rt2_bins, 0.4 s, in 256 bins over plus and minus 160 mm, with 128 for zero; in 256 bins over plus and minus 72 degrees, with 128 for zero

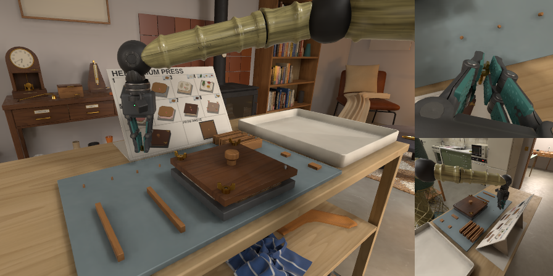R 966 -262 892, 0 0 -100, 88 47 0, 12. Base. Camera 539 235 1140, 39 -86 -34, -91 -42 1

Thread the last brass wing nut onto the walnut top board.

0 92 126 169 128 128 151 255 128 128 128
